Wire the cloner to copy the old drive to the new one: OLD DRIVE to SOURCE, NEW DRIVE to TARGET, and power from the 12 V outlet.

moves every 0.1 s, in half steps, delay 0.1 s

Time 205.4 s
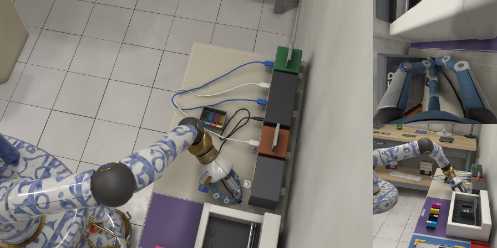C564 R525820343551564443457577548004t500493643i511503645m489502645e451736327

R500496500i486497493
R498492500m514496493
R498488500
R498480502500498500500t500503499
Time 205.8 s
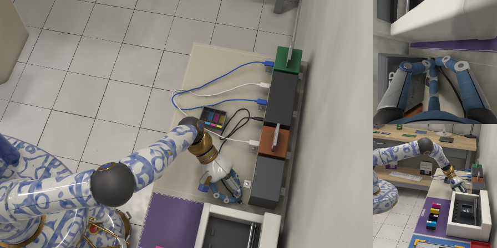C564 R525820343551564443457577547004t500493643i511503645m489502645e451735326

R496470503500492500500
R495460505500480500500
R495456505500470500500m514497492
R495456507502466500500e475450459
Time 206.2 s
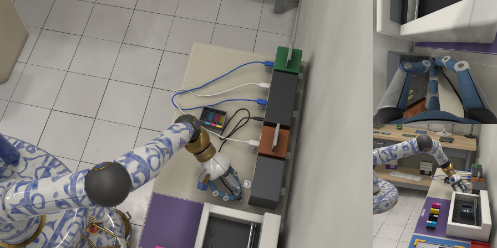C564 R524814344555564446454577544004t500493643i511503645m489502645e449730324

R495456509502464502500
R497456510500464502500
R499456510500464500500
R501458510502464500500
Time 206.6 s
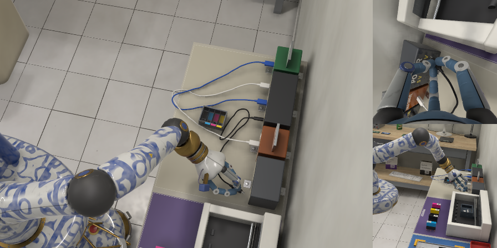C564 R524805347566564462444577531004t500493643i511503645m489502645e443719317

R503460510502464500500i486497492
R507466509500470500500
R509474507500480500500e485486478
R510486503500490500500
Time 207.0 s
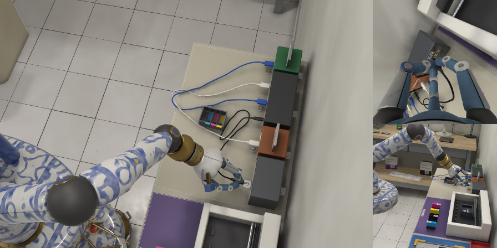C564 R524797349574564479438577517004t500493643i511503645m489502645e437711311

R508492501m515497493
R504498500
hold
Rm515497492
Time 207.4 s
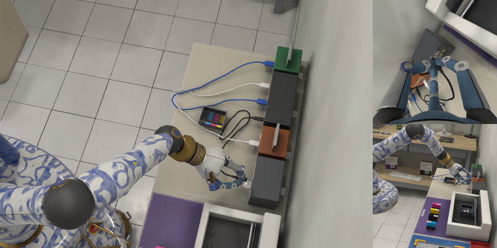C564 R526795350575564483437577514004t500493643i511503645m489503645e436711309

Ri486498493
hold
hold
R506498497
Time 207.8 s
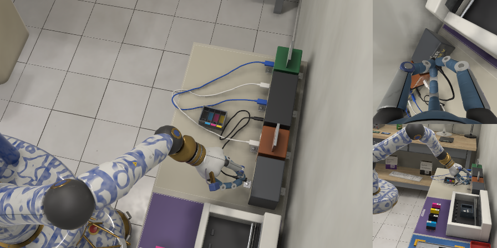C564 R526795350575564483437577514003t500493643i510503645m489503645e436711309

R515498494
R525498491t500502499i485498493
R534498488
R534504486m516498492
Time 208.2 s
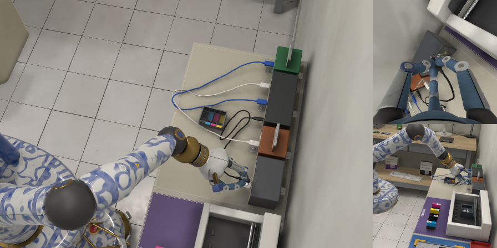C564 R529795349575564483437577514004t500493643i510504645m489503645e437712309

R529510490i485497492
R517514494
R506512499
R498510500
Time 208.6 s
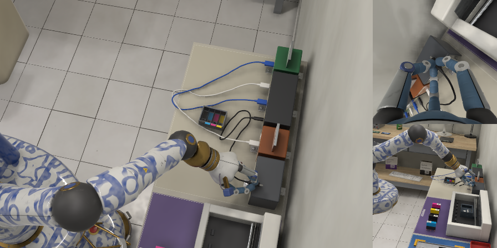C564 R535796347575564483437577514004t500493643i511504645m489503645e439715309

R498508500
R500508500
R500508500500500502500t500501499i489497494m511497494
R498508498501500508500i496500498m504500498
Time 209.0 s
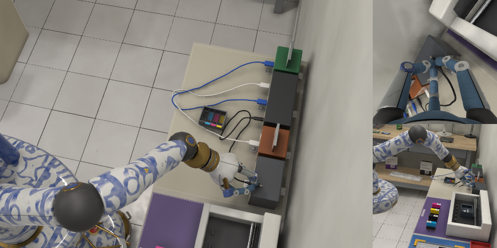C564 R535798347575564483438577514004t500493643i511503645m489503645e440716309

R496508500504500513500t500501500i500501500m500501500
R496508500504500515500t500499500i501502501m499502501
R496508500504500515500i501503500m499503500
R494510499504500517500t500499499i502503500m498503500
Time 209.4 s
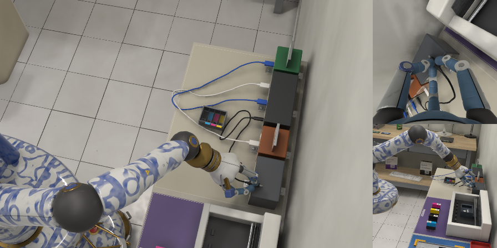C564 R534798347571569484433573515007t500490644i512502645m488502645e439715308

R494508501504500517500t500499499i503505500m498505500
R492508501502500514500i503505501m498505501e505512489
R494508501503500512500t500504498i501502500e505512489
Rm499500500e503506494
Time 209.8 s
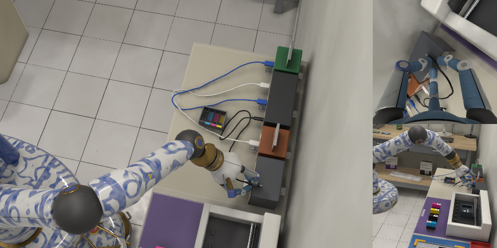C564 R533798347564576486426566517015t500484645i515506645m486505645e440716307

Rt500508497
Rt500509496i500499500
Rt500510495
Rt500511495
Rt500511495
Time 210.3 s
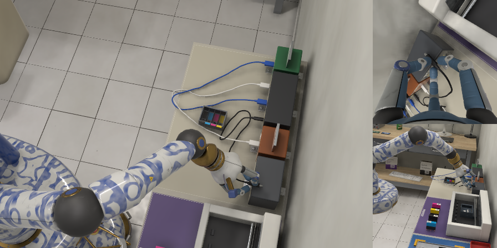C564 R532798347562577486425564517017t500484645i515506645m485505645e440716307

Rt500511495
hold
Rt500510496
hold
hold
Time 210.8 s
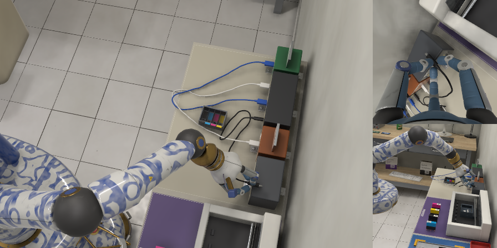C564 R532798347562577486425564517013t500488643i515506645m485505645e440716307

Rt500508497
hold
hold
hold
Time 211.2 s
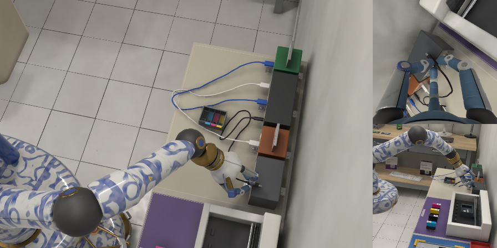C564 R532798347562577486425564517012t500490643i515506645m485505645e440716307

Rt500507498
Rt500506498
hold
R502514498500500498500
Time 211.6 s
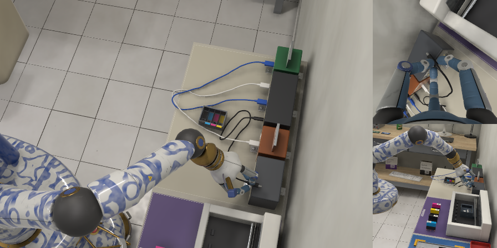C564 R532798348562577486425564517012t500490643i515506645m485505645e439716307

R504516497499500494500t500505498
R506516497497500490500
R506516497497500490500t500496503i500503502m501503502
R506516497499500494500t500492504i497502501m503502501
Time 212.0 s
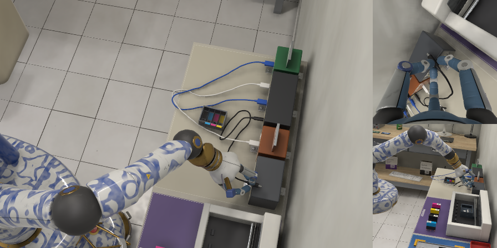C564 R533798347567573485429568516011t500491642i515506645m485505645e439715307

Rt500492504i497501501m504501501
Ri496498500m505498500
R502508498i497497500
Ri496497500m504497500
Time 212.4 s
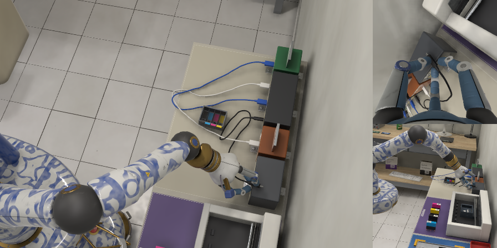C564 R533799347569571485431571516016t500482647i512508646m487508647e439716308

Rt500506498i495496497m506496496
Rt500507497i494496496m507495495
hold
Rt500507497i498496498m504496497
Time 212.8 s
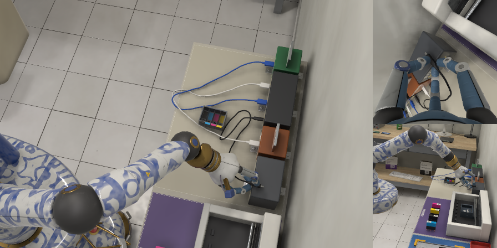C564 R533799347569571485431571516012t500481647i509507646m490507646e439716308

hold
hold
hold
hold
Rm503495498
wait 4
Rt500508497i499496499m502495498
hold
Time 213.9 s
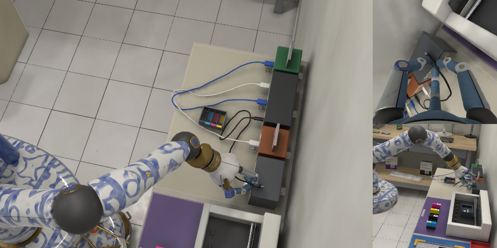C564 R533799347569571485431571516012t500481647i509507645m491507646e439716308

hold
hold
hold
hold
Rt500509496i500496499
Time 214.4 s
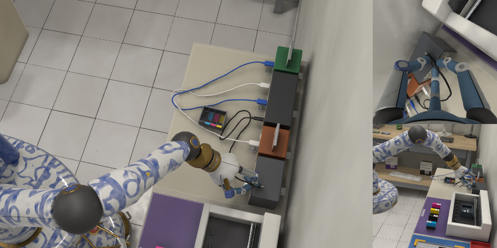C564 R533799347569571485431571516012t500481647i509507645m491507646e439716308

R500502498500500498500
R500496498499500496500
R492488501497500490500
R477478505496500483500
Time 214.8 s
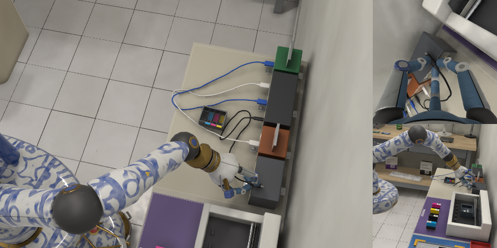C564 R533799347570570485432572515011t500483646i509507645m491507646e439715308

R459482507494500479500i497496498m503496498
R444502511495500477500i495496497m505496497
R444526511495500477500t500505498i494495497m506496497
R452546512495500477500i493495496m507495496
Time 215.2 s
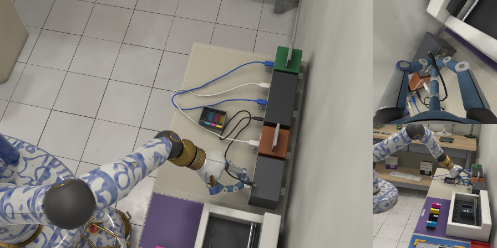C564 R526796349579559482443581513008t500486645i510506645m490505645e436711309

R465556510496500481500t500506498i492495496m508495496e537548513
R479560507497500488500t500507497i491494495m509495495e537554509
R494554501499500492500t500508496i490494494m510495494
R506542499t500509496m511495494
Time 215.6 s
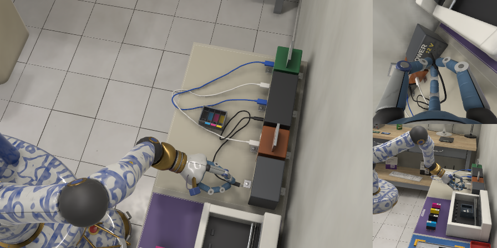C564 R518807351586547481454588510007t500486645i509505645m491504645e442719312

R512526497t500510495i488493493m512494493
R511514495t500510495i487493492m513494493
R506504497t500511495i486492491m513493492
Rt500511494i485492490m514493491
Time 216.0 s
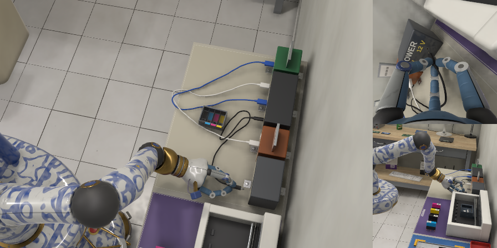C564 R520813350587545481456589510006t500486645i509505645m492504645e446724313

Rt500508496i490494493m510496494
Ri490494494
Ri489493494m512493493
hold
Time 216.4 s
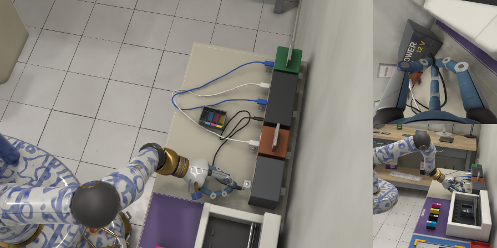C564 R521813350587546481456589510006t500487645i508505645m492505645e446724312

hold
hold
hold
hold
R506498497499496506500t500509496i487493492m513493492
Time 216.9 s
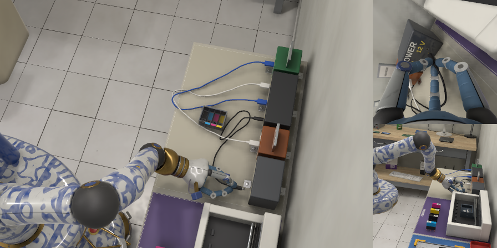C564 R521813350587546481456589510006t500487645i508505645m492504645e446724312

R513498494501492510500t500510495m513493491
R515496492
R513498494
R510500497i487492491m514493491
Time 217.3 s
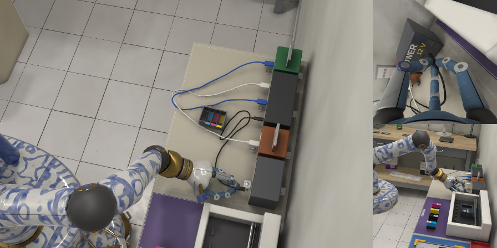C564 R523813349585549484451587509005t500487645i508505645m492504645e444723310

R508502501
R506502501500498500500
R506502501
hold
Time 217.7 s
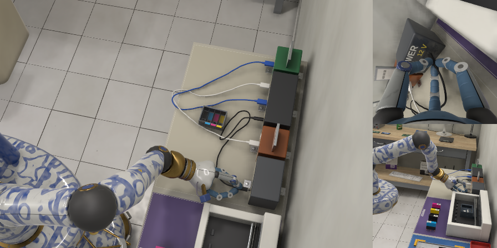C564 R525813349586549485451587508005t500487645i508505645m492504645e445723310

R506500499t500511495i486492491m515492491
R508500497t500513494i484490489m517491489
R509500495t500514493i482489488m519489487
Rt500515492i481488486m520488485
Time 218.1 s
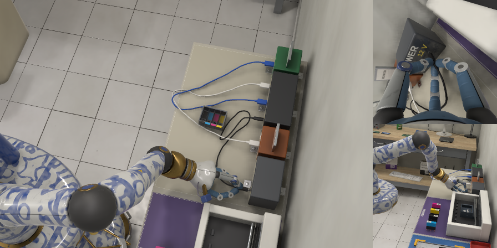C564 R525813349586550485451587508005t500488645i508506645m492505645e445723310

hold
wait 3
R508502497t500519488i476484480m526485479
R511502495t500520487i474483478m527484477
R513502494
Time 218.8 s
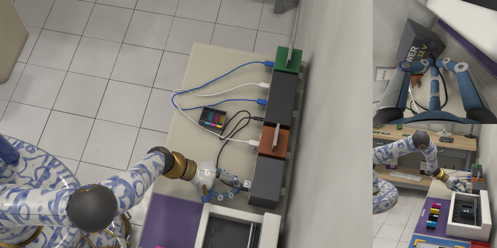C564 R525813349586550485451587508004t500489644i507506645m492505645e445723310

R513502494t500520488
R513500494
R513500492
R513502492
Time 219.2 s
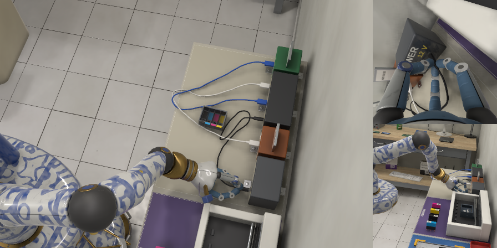C564 R526813349585550485451587508004t500490644i507507645m493505645e445724310

R513504494
R513506494500502500500
R513506494
R513504494
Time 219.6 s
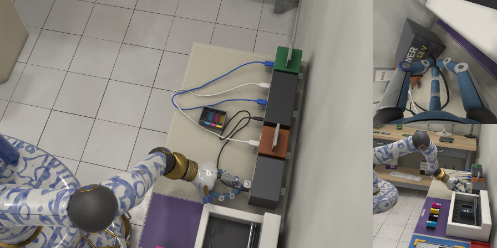C564 R526814348585550485451587509004t500490644i507507645m493506645e445724310

R513500494
hold
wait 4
R515500492
hold
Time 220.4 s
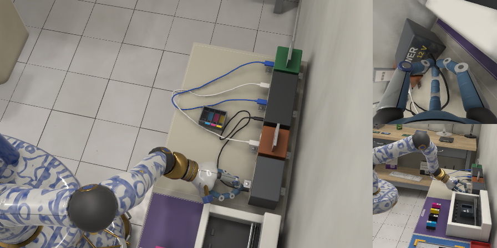C564 R526813348585550485451587509004t500490643i507508645m493506645e445724310

R517498490
hold
R519496490
R520496488
hold
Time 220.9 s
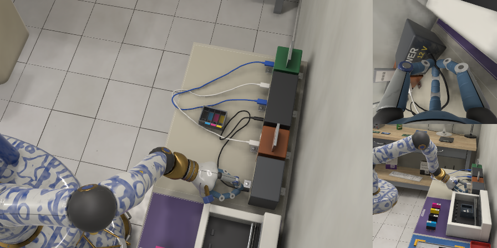C564 R526813348585550485450586509004t500491643i507508645m493507645e445723310

R513502492
R513504492e505510493
hold
hold
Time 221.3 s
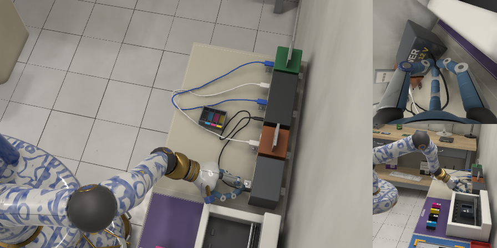C564 R527813348585550485451587509004t500490644i507507645m493506645e445724310

R513502490
hold
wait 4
R507500493t500513493i480485485m521486484
R500500496t500509496i485488490m516489489
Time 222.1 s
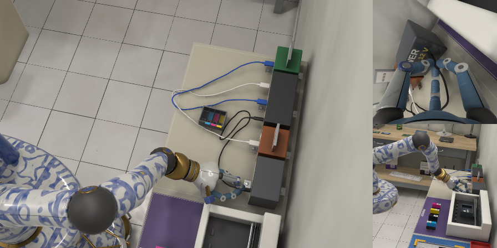C564 R527813348585550485451587509004t500490644i507507645m493506645e445724309

R496500500t500506497i489491493m512491492
R494500499t500505497i491493494m510493494
R496500500t500504498i493494495m508495495
R496500500t500504499i494495497m507496497
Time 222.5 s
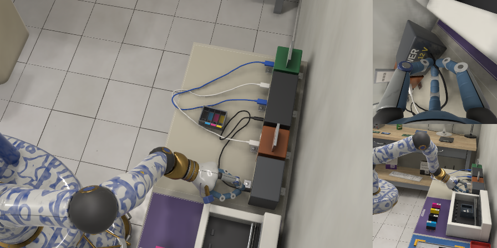C564 R526813348585550485451587509005t500488645i508506645m492504645e445724310

Rt500503499i495496497m506497497
Ri496497498m505497498
Rt500503499
Ri497498498m505498498
Rt500503499m504498498
hold
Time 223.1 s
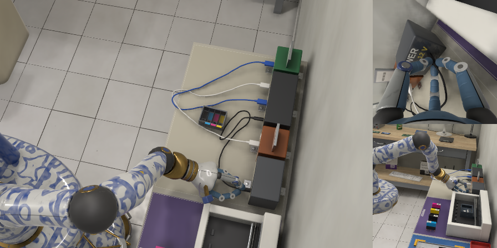C564 R526813348585550484451587509007t500486646i509505646m491504646e445724310

Rt500502499i498499499m503499498
Rt500501500i499500500m501500500
Rt500499500i501500500m499500500
Rt500499500i501501500m499501500
Rt500498500i502501500m498501500
Rt500497500i502501500m498502500
Rt500494500i506504500m494504500
Rt500490500i510506500m489507500
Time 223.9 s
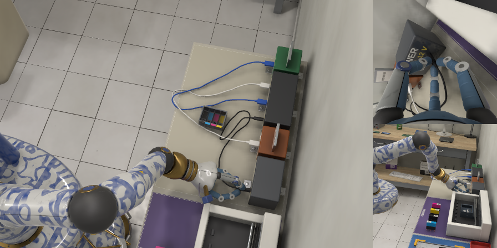C564 R526813348585550484451587509012t500483647i511506646m489505647e445723310

Rt500493500
hold
Ri503502500
hold
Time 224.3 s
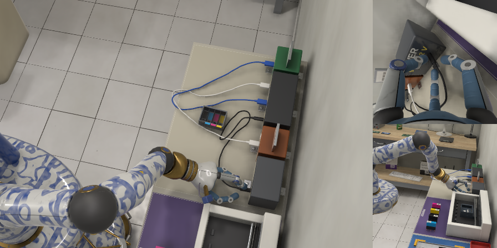C564 R526813348585550484451587509032t500475647i520512646m480511647e445723310

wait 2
R498500500
R496500501
R494496501
R494488501
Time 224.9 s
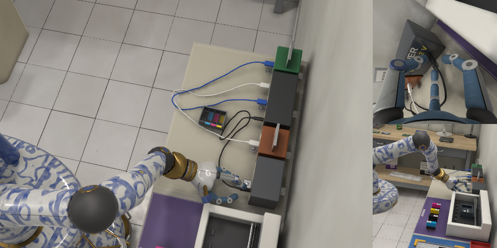C564 R525813348585550484451587509034t500475647i521513646m478512647e445723310

R494476501
R488454503501500504500
R477430505501502508500e458438497
R461416507503502512500e442422499
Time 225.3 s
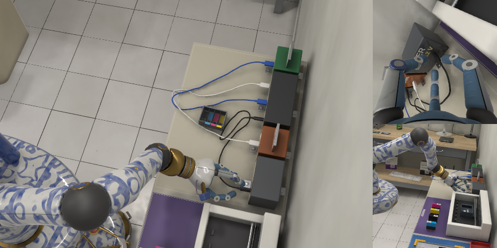C564 R523806349584551485450586509034t500475647i521513646m478512647e442719310

R450412510504504517500t500497500i503501500m497502500e431416504
R446420512504504521500t500492500i507504500m493504500e427420507
R448432512504504521500e430436510
R456448511504504521500
